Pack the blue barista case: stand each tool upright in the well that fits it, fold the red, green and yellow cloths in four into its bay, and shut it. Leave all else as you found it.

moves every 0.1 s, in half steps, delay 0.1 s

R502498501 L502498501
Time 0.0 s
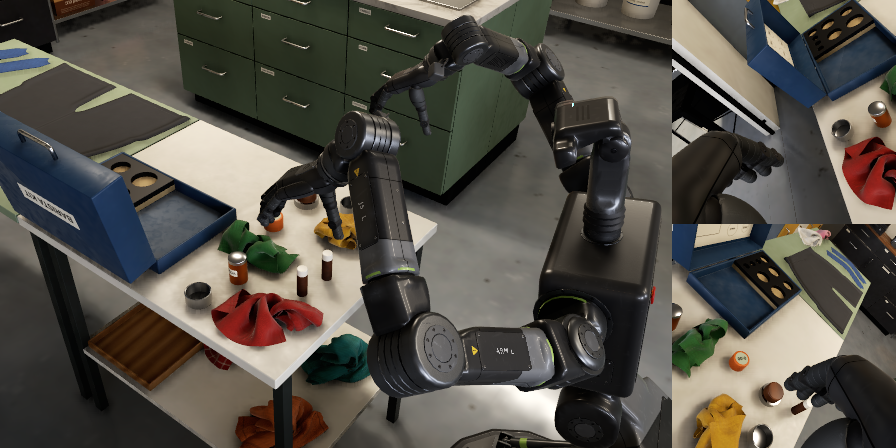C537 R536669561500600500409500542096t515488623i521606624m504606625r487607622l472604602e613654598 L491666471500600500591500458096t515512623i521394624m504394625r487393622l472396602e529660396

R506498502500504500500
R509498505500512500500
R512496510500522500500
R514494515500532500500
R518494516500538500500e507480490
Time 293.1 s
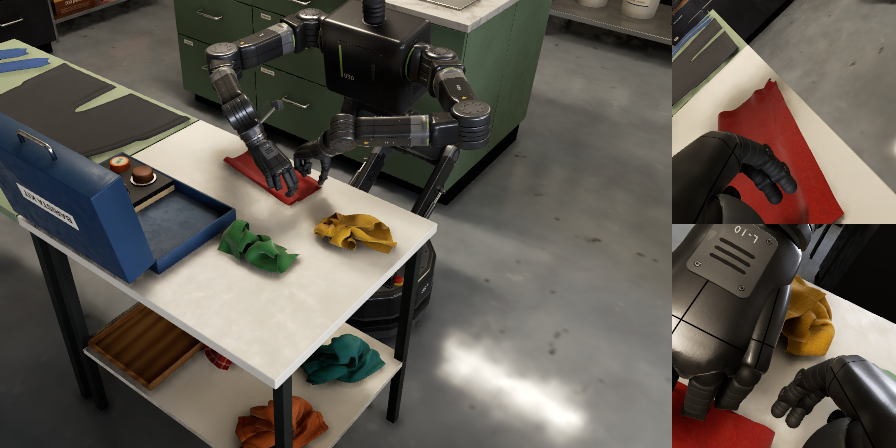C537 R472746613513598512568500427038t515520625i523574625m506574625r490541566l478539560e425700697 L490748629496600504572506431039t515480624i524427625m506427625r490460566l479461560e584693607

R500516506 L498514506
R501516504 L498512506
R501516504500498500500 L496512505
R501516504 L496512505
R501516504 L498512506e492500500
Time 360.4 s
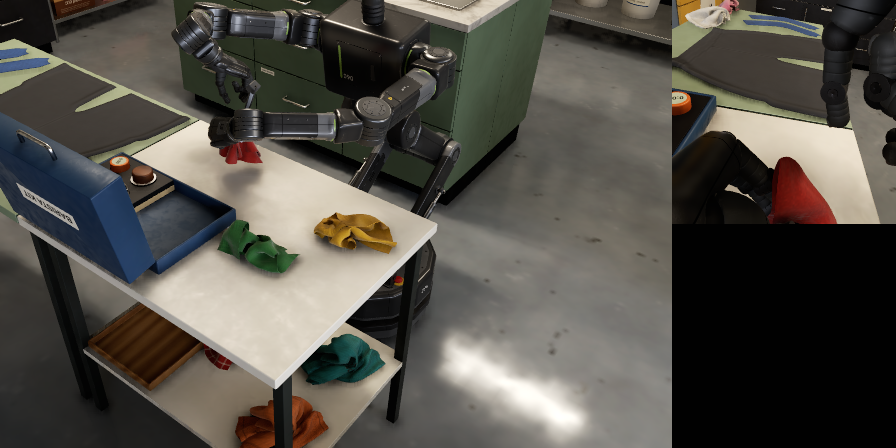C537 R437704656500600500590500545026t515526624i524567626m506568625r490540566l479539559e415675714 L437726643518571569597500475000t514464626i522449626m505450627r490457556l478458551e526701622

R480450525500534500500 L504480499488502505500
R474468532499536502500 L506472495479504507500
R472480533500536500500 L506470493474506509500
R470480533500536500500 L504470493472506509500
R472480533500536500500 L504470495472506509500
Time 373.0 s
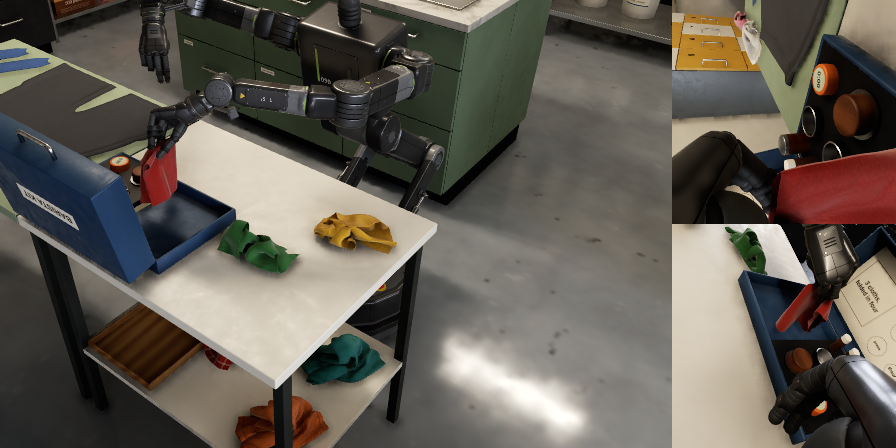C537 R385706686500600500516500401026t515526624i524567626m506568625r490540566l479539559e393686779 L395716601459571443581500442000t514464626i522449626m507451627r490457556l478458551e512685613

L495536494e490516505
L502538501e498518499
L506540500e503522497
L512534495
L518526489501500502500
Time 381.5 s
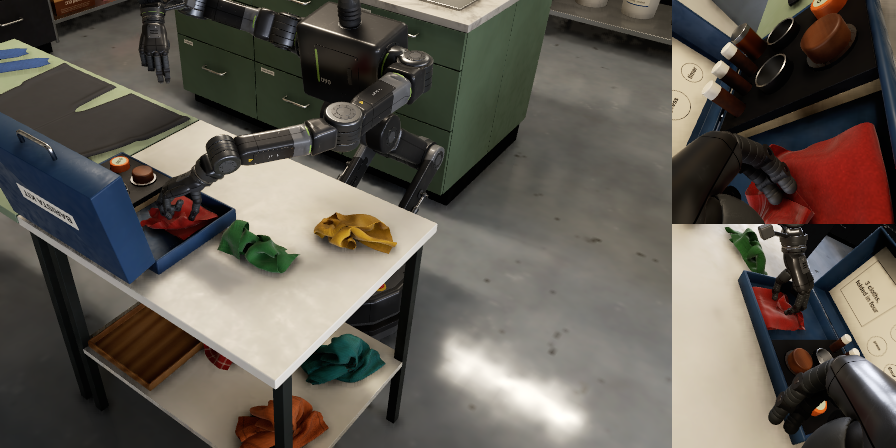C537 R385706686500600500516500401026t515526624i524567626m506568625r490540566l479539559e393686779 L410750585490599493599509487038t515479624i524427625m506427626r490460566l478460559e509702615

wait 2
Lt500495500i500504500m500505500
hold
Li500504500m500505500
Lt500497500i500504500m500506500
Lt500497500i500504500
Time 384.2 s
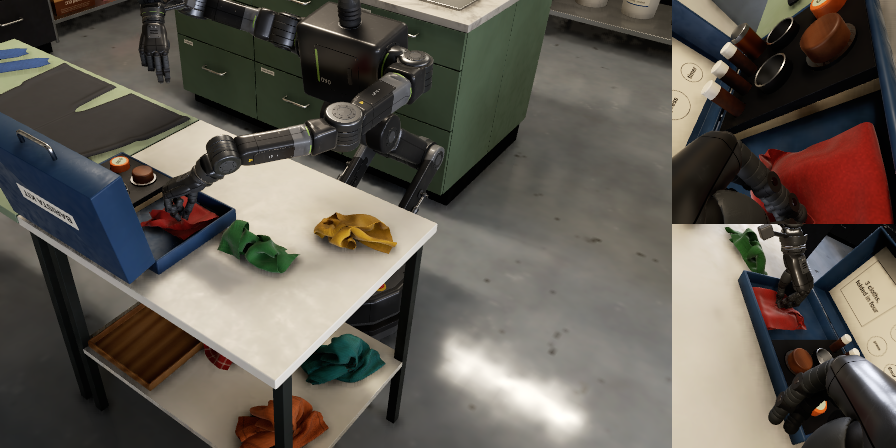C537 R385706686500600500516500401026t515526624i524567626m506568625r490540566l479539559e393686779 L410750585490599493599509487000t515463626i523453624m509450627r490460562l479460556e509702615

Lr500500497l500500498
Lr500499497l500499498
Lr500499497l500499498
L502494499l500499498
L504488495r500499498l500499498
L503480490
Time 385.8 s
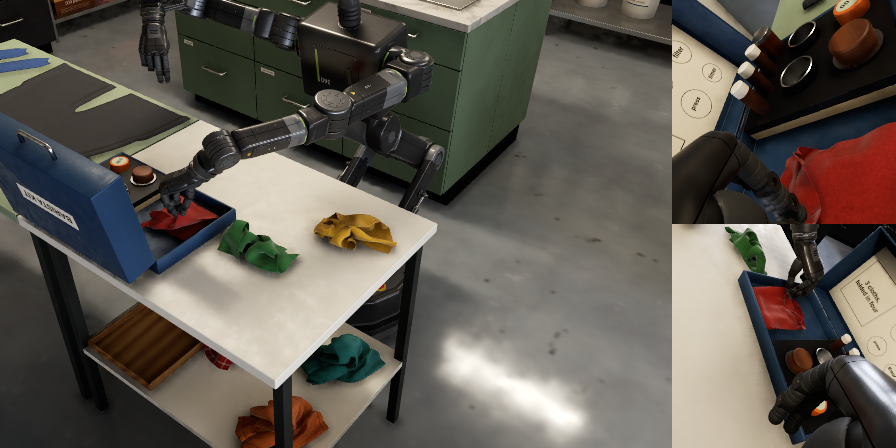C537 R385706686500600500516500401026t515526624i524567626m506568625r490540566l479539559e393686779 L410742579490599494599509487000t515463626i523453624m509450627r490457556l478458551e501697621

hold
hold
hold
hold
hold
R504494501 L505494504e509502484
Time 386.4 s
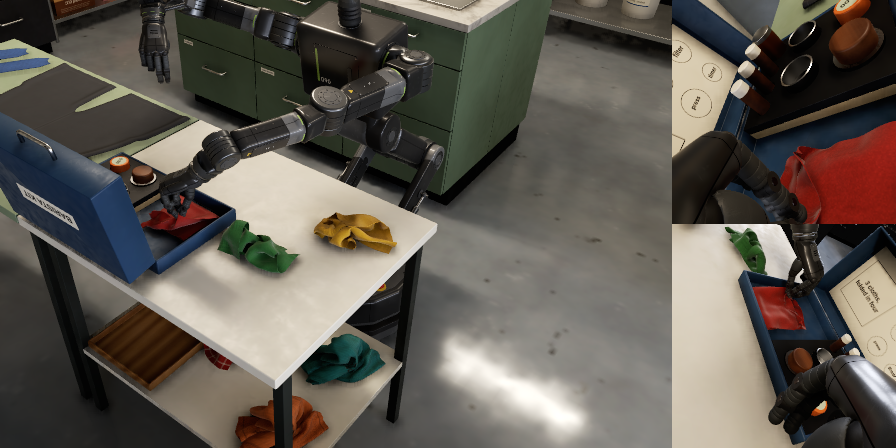C537 R385706686500600500516500401026t515526624i524567626m506568625r490540566l479539559e393686779 L410743579490599494599509487000t515463626i523453624m509450627r490457556l478458551e499696624

Re497510495 Le520508475
Re496516493 L506496502e524512467
Re495520490 Le522516467
R502496501e493524488 L504494501e521518464
R504494501e492530485 Le518520466
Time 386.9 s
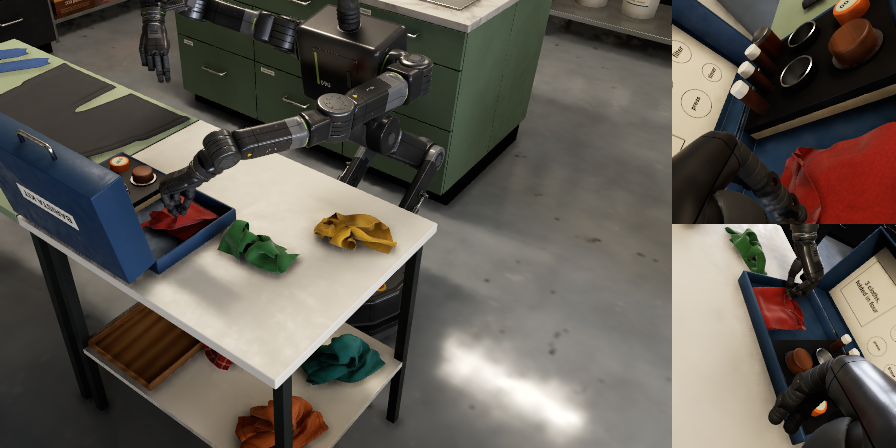C537 R385705686500600500516500401026t515526624i524567626m506568625r490540566l479539559e393689778 L410742579490599494599509487000t515463626i523453624m509450627r490457556l478458551e504698617

Re489534482 Le516520465
R504494501e487536480 Le514522467
Re486538477 Le511526468
Re486538475 Le508526471
Re485538473 Le506526473
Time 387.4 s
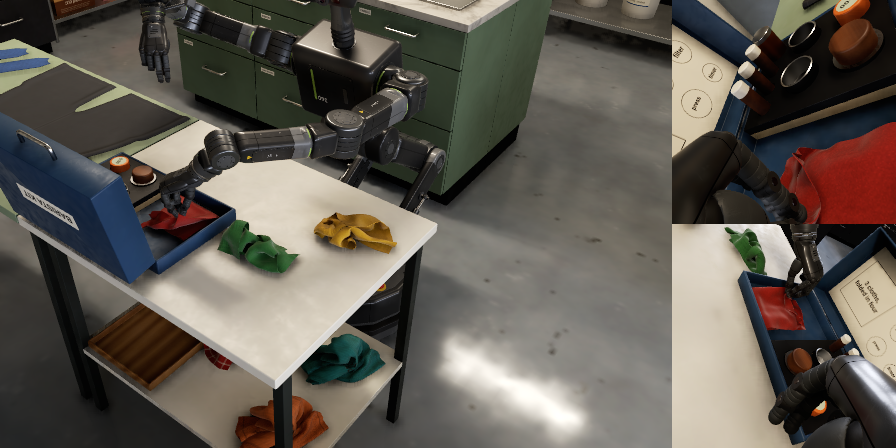C537 R385705686500600500516500401026t515526624i524567626m506568625r490540566l479539559e390698773 L410742579490599494599509487000t515463626i523453624m509450627r490457556l478458551e509704608

Re486538471 Le503526474
Re484540468 Le501528475
R504496501e484538468 Le500528477
Re485536466 L504496501e498528479
Re486532469 Le497526482
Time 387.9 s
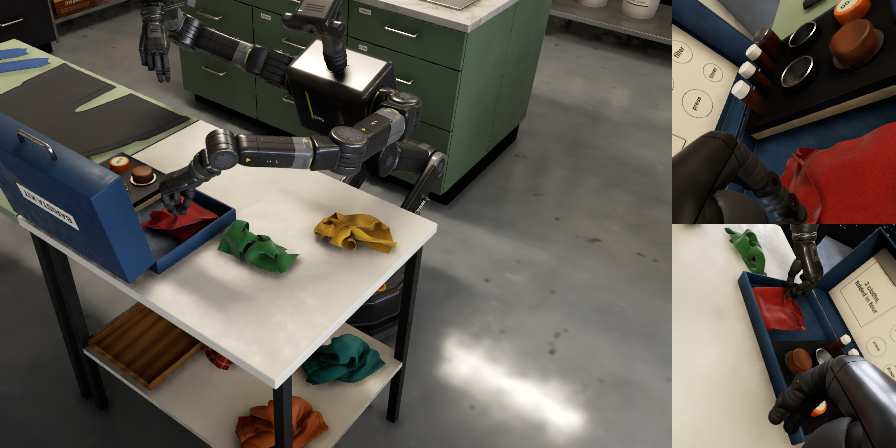C537 R385705686500600500516500401026t515526624i524567626m506568625r490540566l479539559e386708766 L410742579490599494599509487000t515463626i523453624m509450627r490457556l478458551e511711601

R504498501e487528471 L504498501e494524486
Re490522476 L502498501500502500500e493520490
R502500501e492518479 Le493518494
Re494514486 L502502501
R502500499
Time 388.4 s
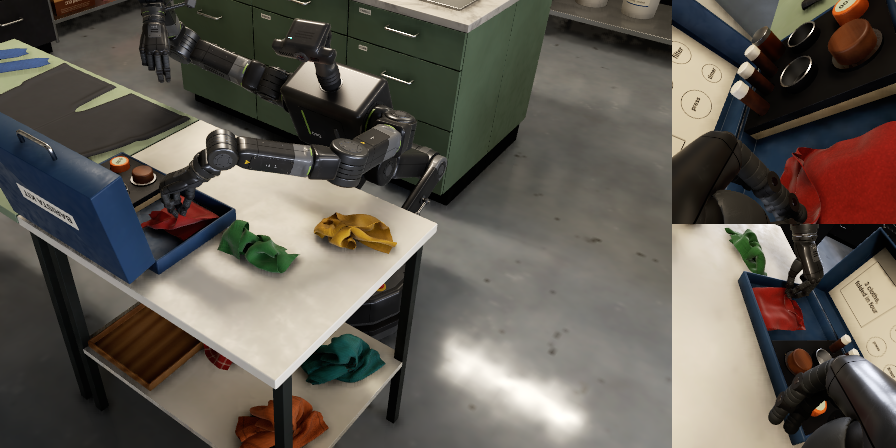C537 R385705686500600500516500401026t515526624i524567626m506568625r490540566l479539559e383714760 L411743579491599494599508486000t515463626i523453624m509450627r490457556l478458551e511716596

hold
hold
hold
L502502501
R502498501
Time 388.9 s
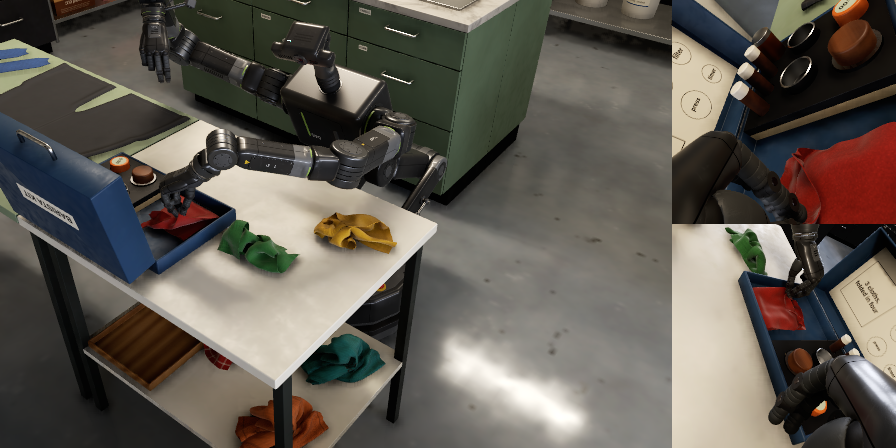C537 R385705686500600500516500401026t515526624i524567626m506568625r490540566l479539559e383715759 L410742579490599494599509486000t515463626i523453624m509450627r490457556l478458551e511717596

L504498501
L505498497500498500500
L504500493
L504502487500496500500
L503502482499496502500
L504502478498494501500
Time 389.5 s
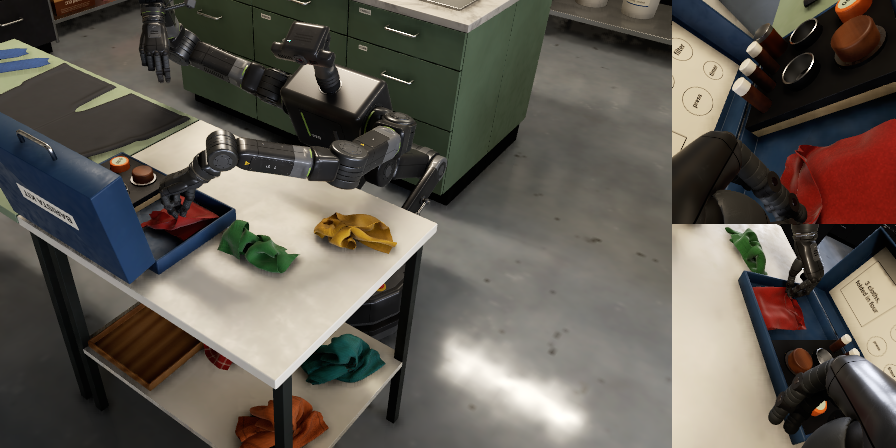C537 R385705686500600500516500401026t515526624i524567626m506568625r490540566l479539559e383715759 L411743577491599494599509488000t515463626i523453624m509450627r490457556l478458551e511717596

L504502478498494499500
L504502478500494500500
L504502480499494502500
L503506482498494501500
L503508484498494501500
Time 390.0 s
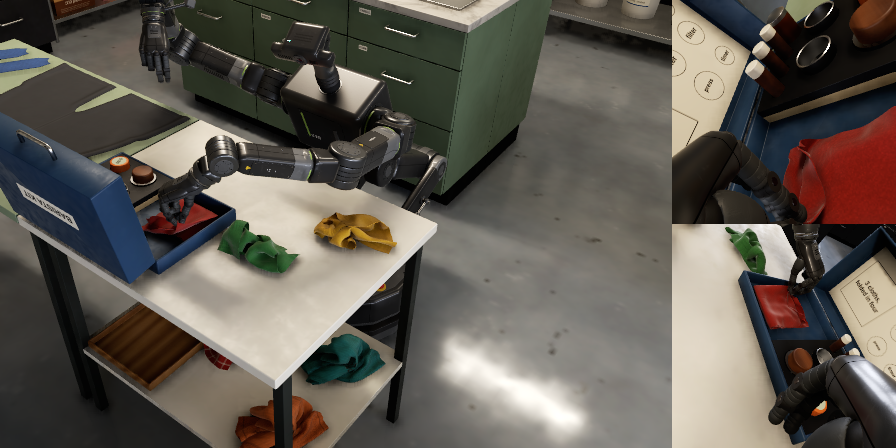C537 R385705686500600500516500401026t515526624i524567626m506568625r490540566l479539559e383715759 L411744572490599493599509493000t515463626i523453624m509450627r490457556l478458551e510717596

L502512486499494504500
L504514487499492504500
L504514485499492504500
L504514487499492504500
L502514486499494504500
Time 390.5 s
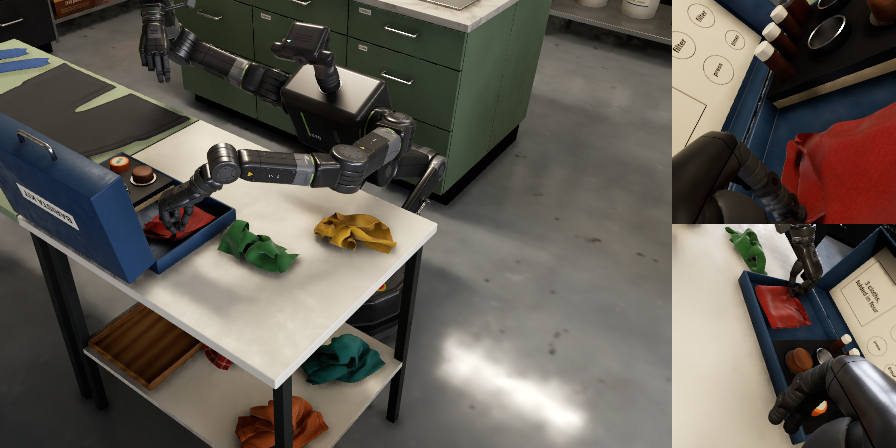C537 R385705686500600500516500401026t515526624i524567626m506568625r490540566l479539559e383715759 L411747568489599491599511499000t515463626i523453624m508450627r490457556l478458551e512719595

L502514486499494504500
L503510488499494504500
L504510493
L503506497
L503504497500498500500
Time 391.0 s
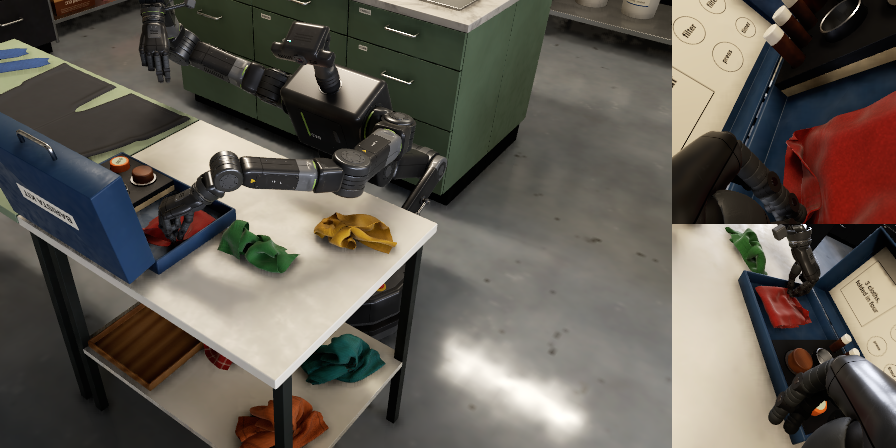C537 R385705686500600500516500401026t515526624i524567626m506568625r490540566l479539559e383715759 L411750565486598489599514504000t515463626i523454624m508450627r490457556l478458551e513721594

hold
hold
L504500501
hold
Lt501482494i499505498m497508495
L501500498498500499500t501492496i501494501m498500497r499500503l500501501
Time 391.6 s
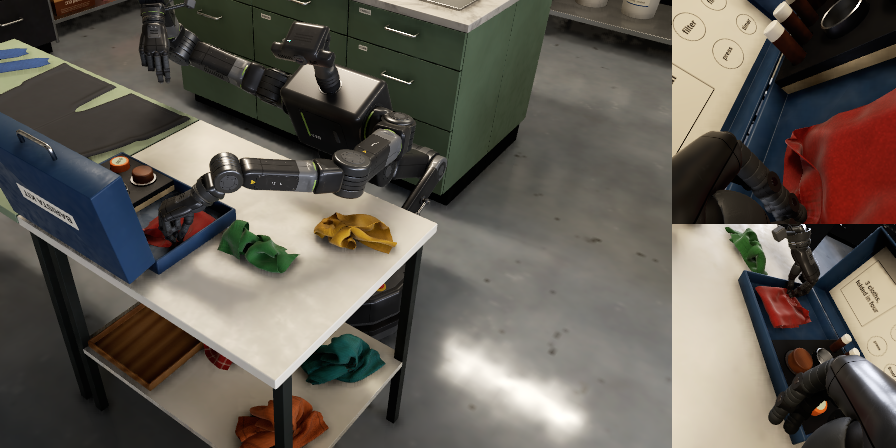C537 R385706686500600500516500401026t515526624i524567626m506568625r490540566l479539559e383715759 L411751564486598489599514504000t515463626i523454624m508450627r490457556l478458551e513722594

L501500498496500499500t500505499i501485502m500488499r500504505l501501504
L498498499496500501500t500511499i501480502m499485499r500503509l501502505
L499494502496500501500t500513500i500482500m499486499
L500496500496500501500t500508500i500490499m499493500
L500496500t500503500i500497499m500498500l500500502
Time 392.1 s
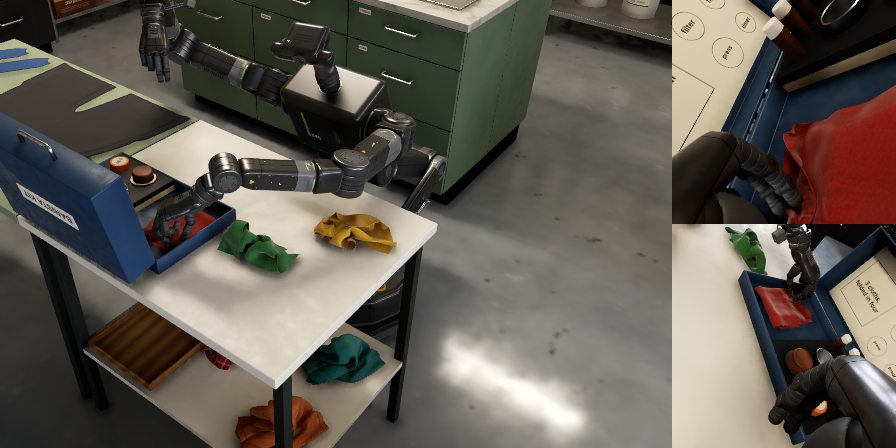C537 R385706686500600500516500401026t515526624i524567626m506568625r490540566l479539559e383715759 L410751563487598487599514504020t515470624i524437626m506435625r490460564l479460556e513722594

L500498500496500501500r500500501
L498498499i500501500m500501500l500500502
L499498498496498501500t500499500
hold
L502496501498500499500l500501501
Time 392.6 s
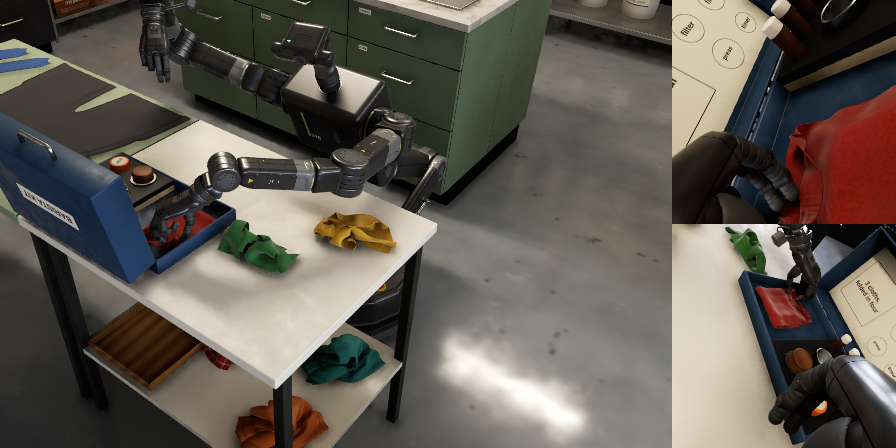C537 R385705686500600500516500401026t515526624i524567626m506568625r490540566l479539559e383715759 L409751563487598483599514504025t515473624i524434625m506434625r490460566l478460558e512721594

hold
hold
hold
L504492501t500506500i500494500m500494500
L504486501498500501500t500508500i500492500m500492500l501500500
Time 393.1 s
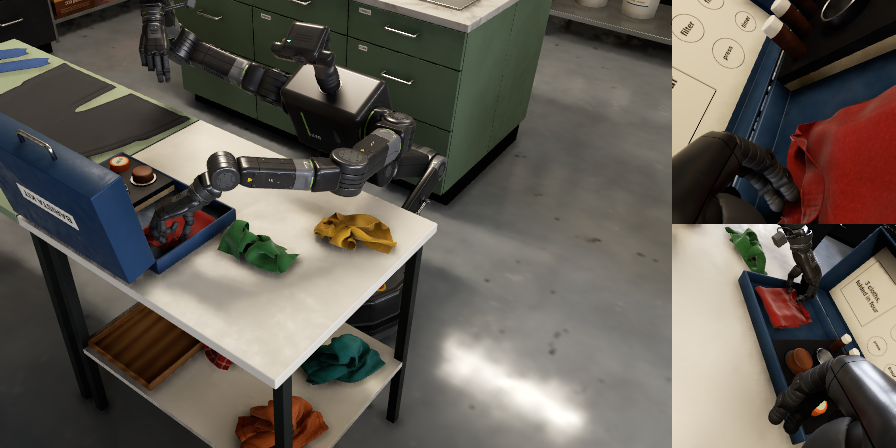C537 R385706686500600500516500401026t515526624i524567626m506568625r490540566l479539559e383715759 L409751563487598483599514504024t515473624i524434625m506434625r490460566l478461559e512721595

L504478501
L504472501
L504468501496498499500
L503468503
L509468505496500499500
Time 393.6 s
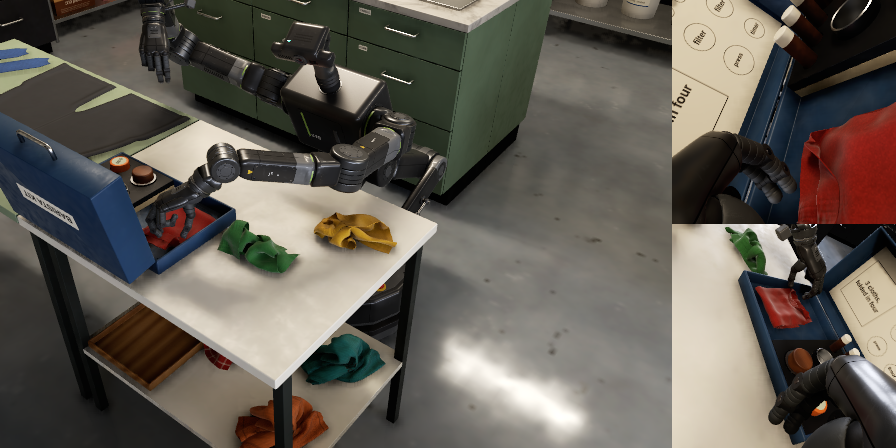C537 R385705686500600500516500401026t515526624i524567626m506568625r490540566l479539559e383715759 L409745563487597480599514504039t515480624i524426625m506426625r490460566l479461559e512718595

L516462509498502501500e509482498
L524458511499504502500e516474496
L527456514e516476496
L527454516500504500500
L529454517
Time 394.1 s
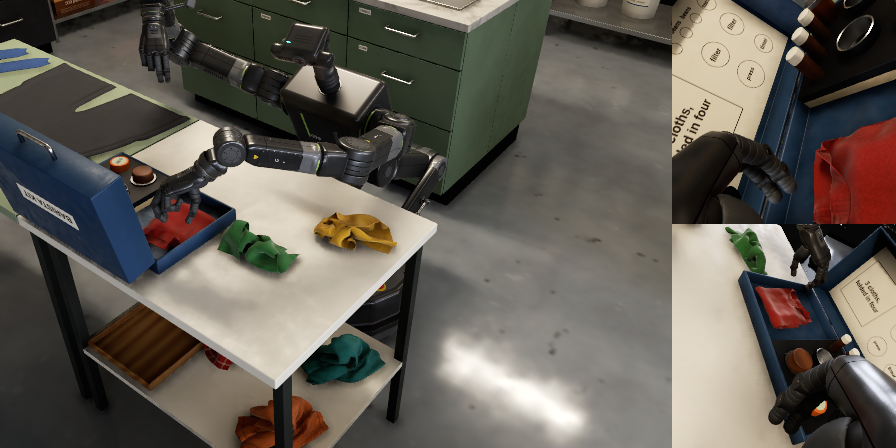C537 R385705686500600500516500401026t515526624i524567626m506568625r490540566l479539559e383715759 L413735565487597479599514502039t515480624i524426625m506426625r490460566l479461559e515713595

L527456514500504500500
L527456514
L523464513
L518472511500502500500
L511484505
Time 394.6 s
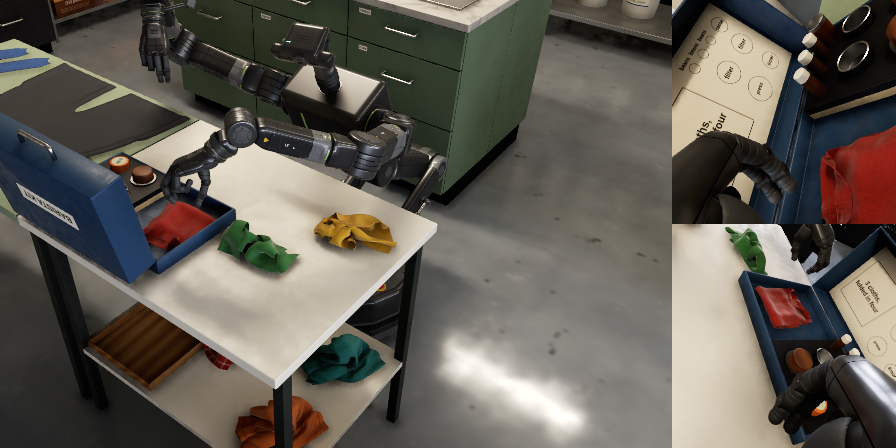C537 R385705686500600500516500401026t515526624i524567626m506568625r490540566l479539559e383715759 L419725569486597479599514500039t515480624i524426625m506426625r490460566l479461559e520708594

hold
hold
hold
R503498482500502500500t500497500i500504500m500503500 L502500501502498501500t500497500i500502500m500503500
R503500461499504498500 L501500498504496499500i500501500m500501500
R502502436499506496500 L499502496506492500500t500492499i500503500m500503499r500499498l500500499
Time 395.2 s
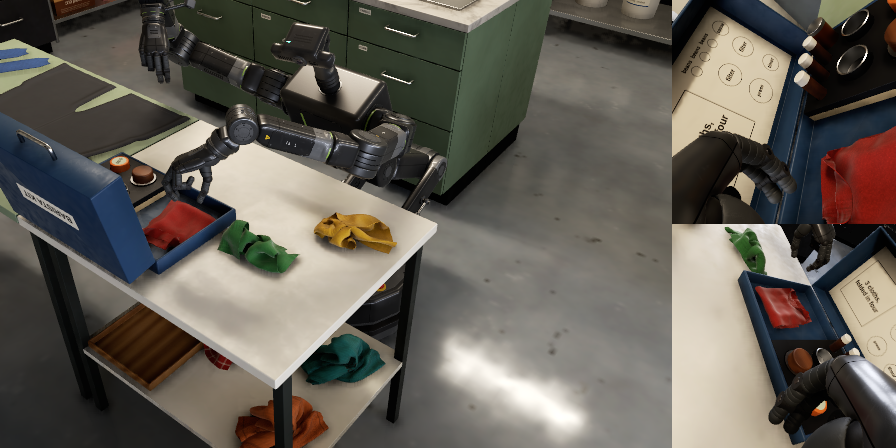C537 R385706685500600500516500401028t515526624i524568626m506568625r490540566l479539559e383715758 L420724569486597480599514500038t515480624i524426625m506426625r490460566l479461559e521708594

R501504423500508494500 L499504496506490500500t500499500i500499500m500501500r500499500l500500501
R502504415500508494500 L499504496506490500500t500496500i500502500m500503500r500500499l500500499
R502504413498508493500e495480446 L499504496506490500500t500502501m500501501r500500501l500500501
R501504411498510493500e497480445 L499504496506488500500t500497500m500501500l501500500
R500504413498510493500e498480441 L499504496506488500500t500503500m500499500l500500501
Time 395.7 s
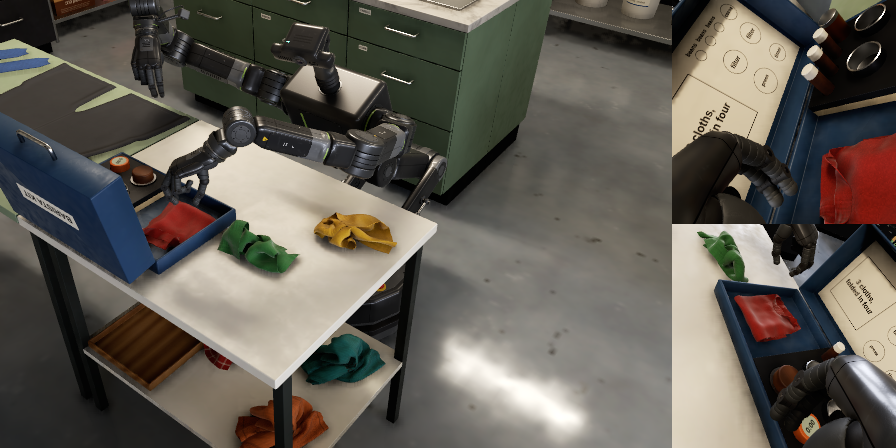C537 R385707665506600500510499400032t515523624i524571626m506571625r490540566l479539559e381711746 L419725568488598484599513508030t515475624i524429625m506430625r490460565l479461559e519708595

R502504413498508493500 L499500496508490500500
R502504413498508493500 L499502496508490500500
R500506413498510493500 L499504496506488500500t500501500
R500504413498510493500 L499504496506488500500
R502504413497508495500 L499502496506490500500
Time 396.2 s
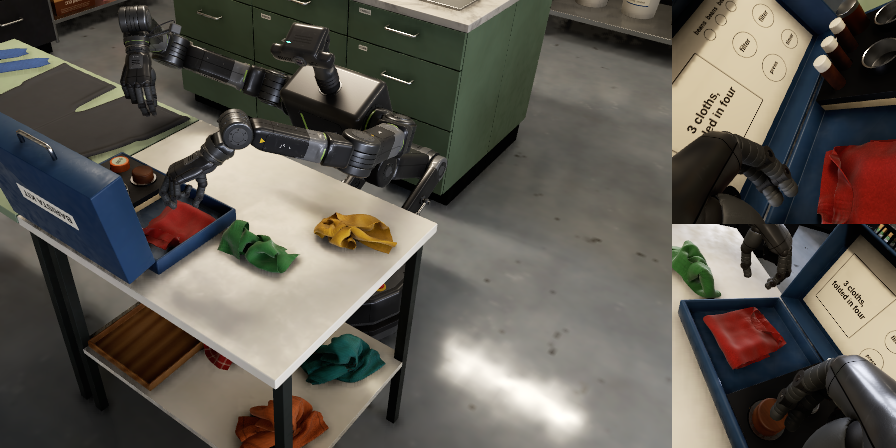C537 R385709643513599498501498400032t515523624i524571626m506571625r490540566l479539559e381706731 L418727567490599490597512519033t515477624i524430625m506429625r490460566l479461560e517708596

R502504413497508495500e514484429 L499504496507490498500
R502504413498510493500 L499504496507488498500
R500504413498510493500 L499504496508488500500
R502508415498508493500 L502504494508488502500
R504512422499508496500 L499506496508488500500
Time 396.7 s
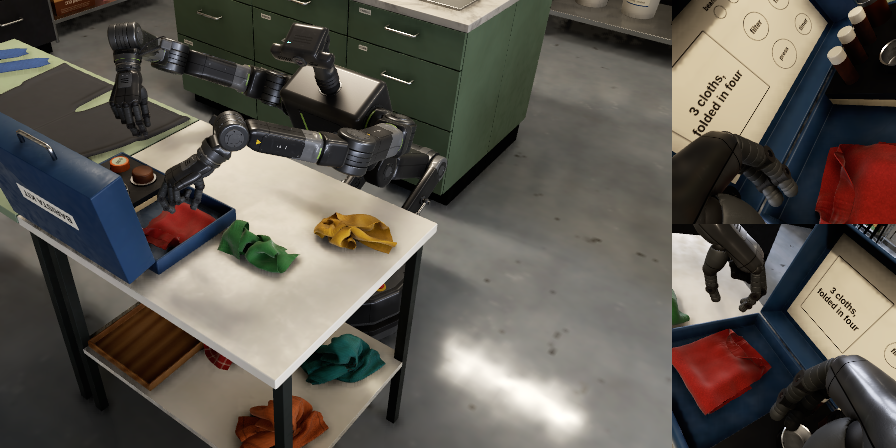C537 R385710620519598496493497400032t515523624i524571626m506571625r490540566l479539559e385703713 L417728565491600495595510530033t515477624i524430625m506429625r490460566l479461560e515708597

R506516431497508495500 L497506495508488500500
R507524440497508495500 L495508496510486503500e484500506
R505530445497508495500 L493510496511486505500
R507530446498506493500 L493508496511486505500
R507530446498506493500 L495510494513486504500
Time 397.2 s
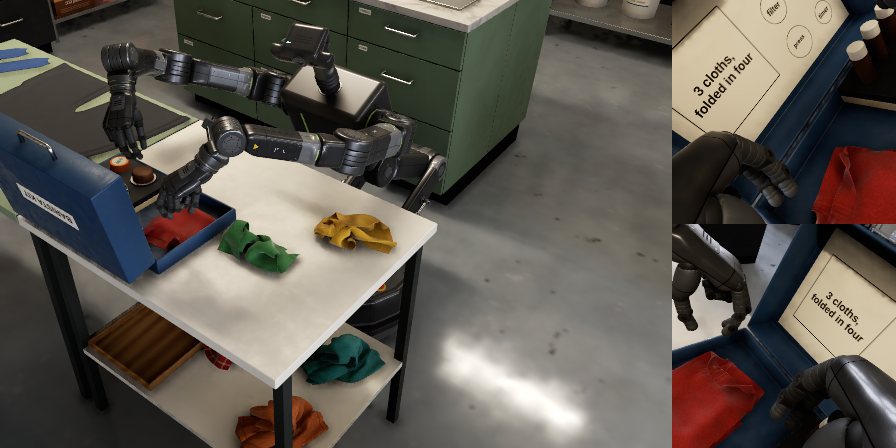C537 R386716602523597494487497401032t515523624i524571626m506571625r490540566l479539559e390705698 L415731564490599502591508541033t515477624i524430625m506429625r490460566l479461560e513708598

R509530446500506494500 L495510494512486503500
R509528446499508496500 L495510496512486503500
R509530446497506495500 L494510498512486503500
R507530446497506495500 L495510496511484505500
R507530446498506493500 L493510496511484505500
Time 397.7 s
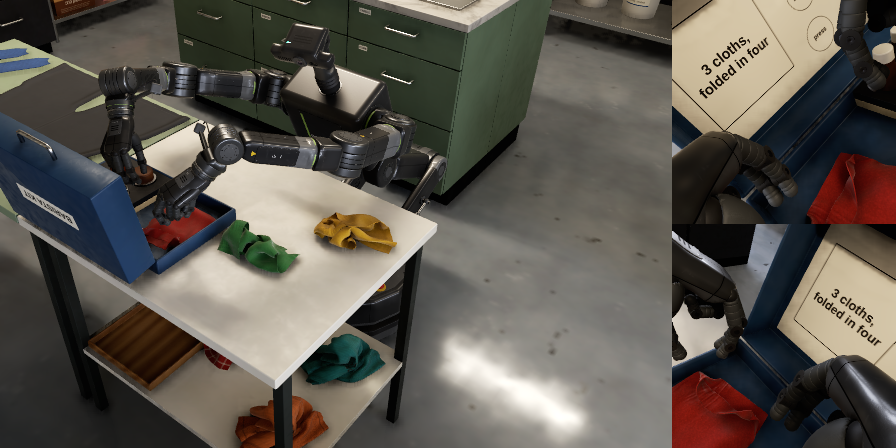C537 R387724587529595491481497402032t515523624i524571626m506571625r490540566l479539559e396708686 L413734563486598512585506553033t515477624i524430625m506429625r490460566l479461560e511710598

R509528448499506496500 L495510494512486503500
R509528455499506496500 L495510496510490503500
R507528469 L496510499506494502500
R507528481 L498512501
R507526490 L497512503
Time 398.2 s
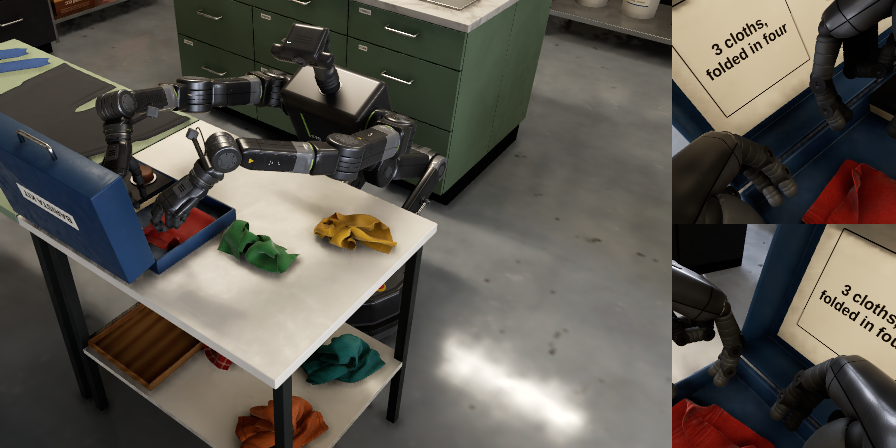C537 R389732574533594490477497403032t515523624i524571626m506571625r490540566l479539559e409712671 L411737561481596519578503562033t515477624i524430625m506429625r490460566l479461560e509712599

R509528490 L497514503
R507528492 L498514501
R509528492 L499512502
R509522496e504516495 L500508500
R508516500 L499506502
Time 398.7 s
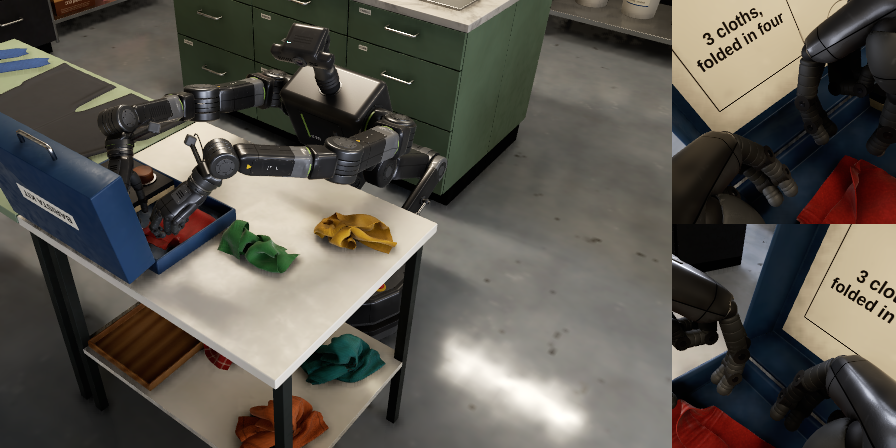C537 R390740570533594489477497403032t515523624i524571626m506571625r490540566l479539559e415715666 L410741561481596519578503562033t515477624i524430625m506429625r490460566l479461560e508714598

R505508504
hold
hold
hold
hold
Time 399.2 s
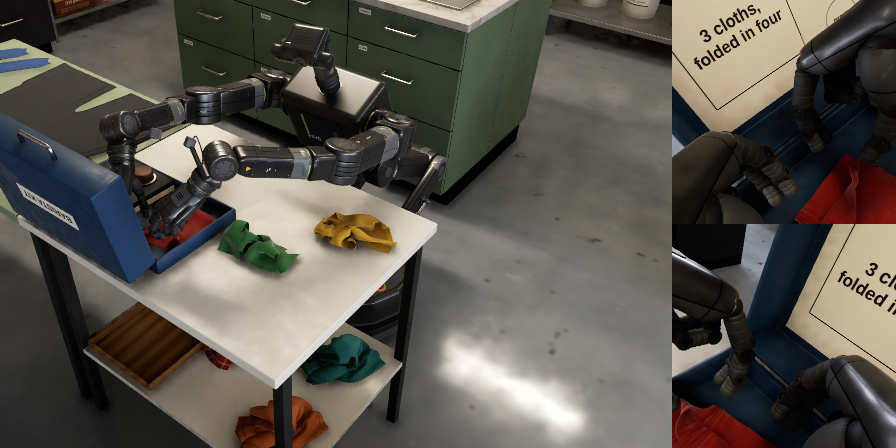C537 R390742569533594489477497403032t515523624i524571626m506571625r490540566l479539559e415716665 L409742561481596519578503562033t515477624i524430625m506429625r490460566l479461560e508715598

hold
hold
R504496509
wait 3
R505504506e492508506 L503502503
R503508505 L503506505
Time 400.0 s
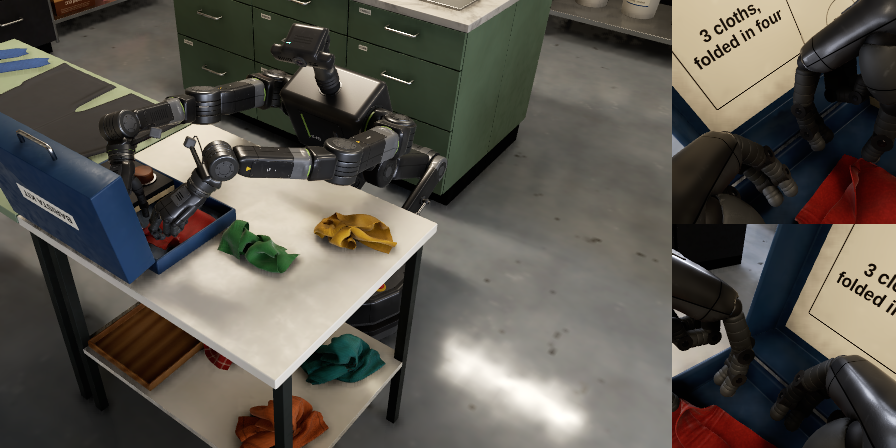C537 R390742569533594489477497403032t515523624i524571626m506571625r490540566l479539559e415716665 L409742561481596519578503562033t515477624i524430625m506429625r490460566l479461560e508715598

R502514507 L501512502
R506516508 L501514502
R505518510 L503518503
R503520511 L503516505
R504518507 L501516502
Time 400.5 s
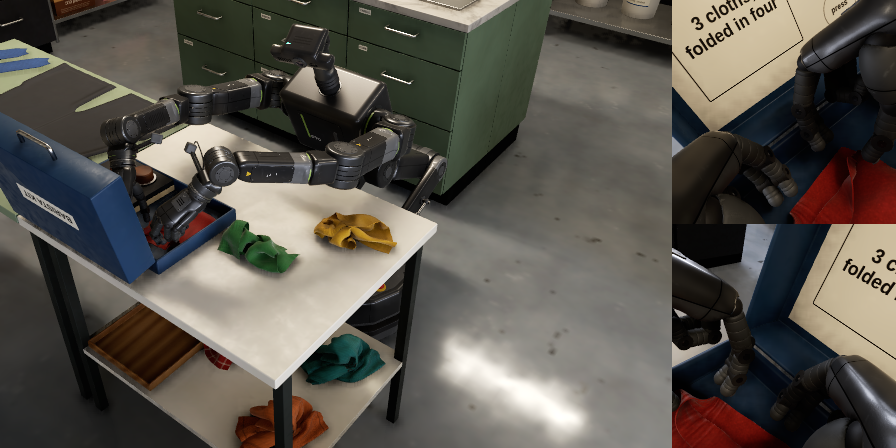C537 R390746570532594489477497403032t515523624i524571626m506571625r490540566l479539559e408718669 L409746561481596519578503562033t515477624i524430625m506429625r490460566l479461560e509717597

R505518506 L504516501e498506499
R505518506 L503518503
R503518505 L503514503
R503514505 L501512502
R505510506 L501510502
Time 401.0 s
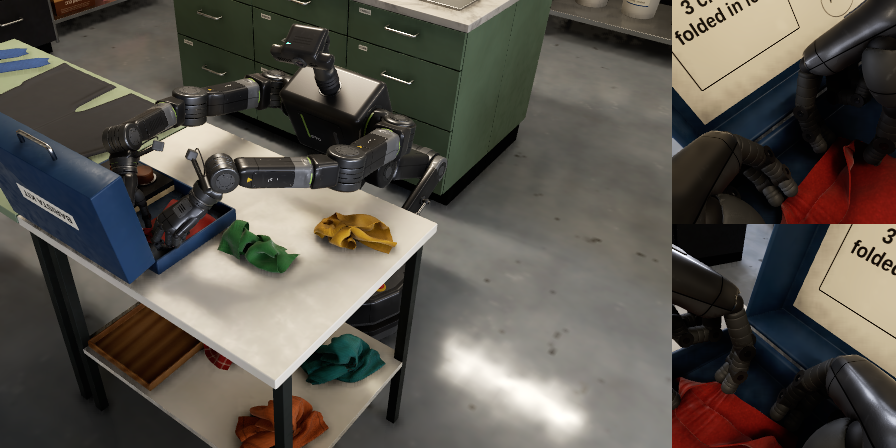C537 R390751570533594489477497403032t515523624i524571626m506571625r490540566l479539559e404720672 L409751561481596519578503562033t515477624i524430625m506429625r490460566l479461560e510718596

R503504505
hold
hold
hold
hold
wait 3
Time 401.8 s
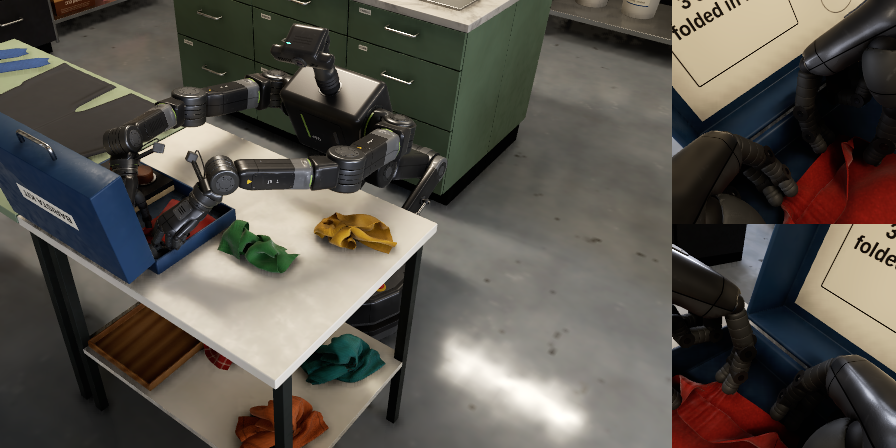C537 R390752570533594489477497403032t515523624i524571626m506571625r490540566l479539559e403721672 L409752561481596519578503562033t515477624i524430625m506429625r490460566l479461560e510719596

hold
Lt499501501
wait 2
R504500507t500502500i500497500m500498500 Lt499497500i500502500m500503500
R506500508t500504500i500495500m500495500 L503500503t500494500i500504500m500505500
R505500510i500494500 Lm500505500
R505500510500500500500t500503500i500494500m500495500 Lt500494499i500504500m500505500
R505502510t500503500i500494500m500495500 L503500503t500494499i500504500m500505500
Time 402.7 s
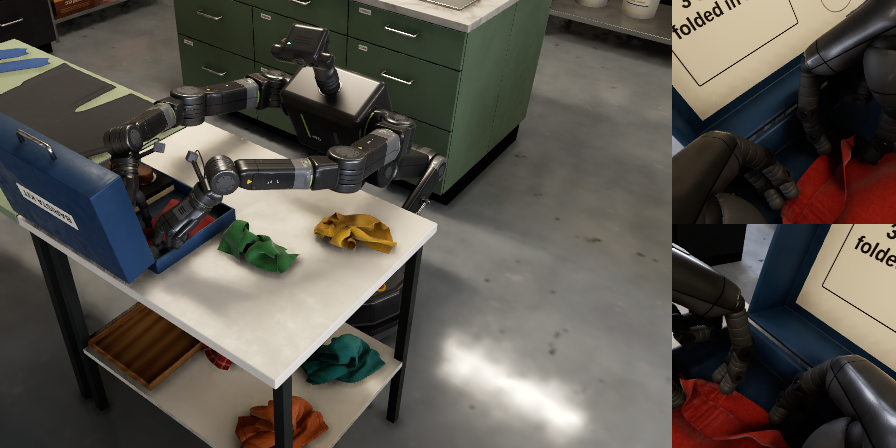C537 R391752571532594489477497403026t515526624i524566626m506568625r490540566l479539559e402721674 L409752561481596519578503562025t515473625i524433625m506433625r490460566l479461560e511719596

R505502510i500494500m500495500 Li500504500m500505500
R505502510t500503501i500494500m500494500 L505500504t500496500i500504500m500506500
R505502510t500503500i500494499m500494499 L505500504t500497500i500504500m500506499
R503502511t500504500i500494500m500493499 Lt499497500i500504500m500507499
R503502511t500505500i500495500m499493499 Lt499496500i500504500m500507499
